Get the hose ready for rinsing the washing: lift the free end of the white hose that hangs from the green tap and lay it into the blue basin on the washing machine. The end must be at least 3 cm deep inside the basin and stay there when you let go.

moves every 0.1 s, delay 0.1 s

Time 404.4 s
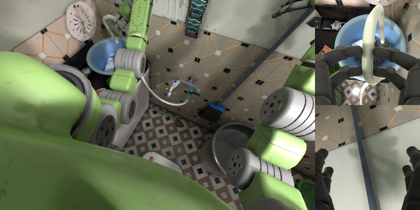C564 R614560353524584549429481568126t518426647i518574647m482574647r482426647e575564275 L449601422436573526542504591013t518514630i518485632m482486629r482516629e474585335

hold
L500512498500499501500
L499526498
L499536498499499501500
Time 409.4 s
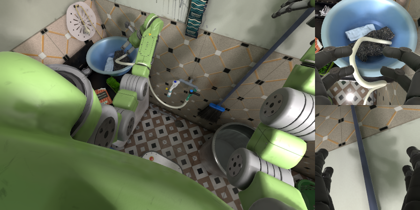C563 R614560353524584549429481568126t518426647i518574647m482574647r482426647e575564276 L455628416434567534543496590044t518530631i518470630m482470631r482530630e476605323

L506476492503498504500
L502489496
hold
hold
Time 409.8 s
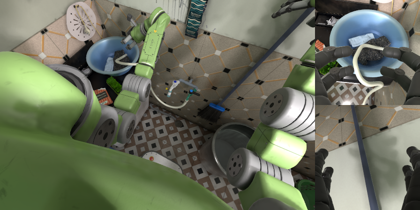C563 R614560353524584549429481568126t518426647i518574647m482574647r482426647e575564276 L457618414430562536541494591044t518530631i518470630m482470631r482530630e478604321

hold
hold
hold
L500499497
hold
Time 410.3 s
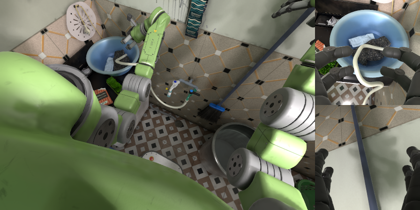C563 R614560353524584549429481568126t518426647i518574647m482574647r482426647e575564276 L457618414430562536541494591044t518530631i518470630m482470631r482530630e478604321

hold
hold
hold
hold
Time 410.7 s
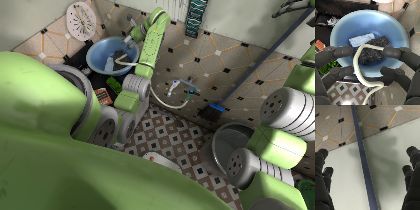C563 R614560353524584549429481568126t518426647i518574647m482574647r482426647e575564276 L457618413430562536541494591044t518530631i518470630m482470631r482530630e478604321

hold
hold
hold
hold
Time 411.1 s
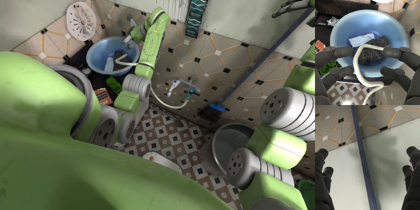C563 R614560353524584549429481568126t518426647i518574647m482574647r482426647e575564276 L457618413430562536541494591044t518530631i518470630m482470631r482530630e478604321

done
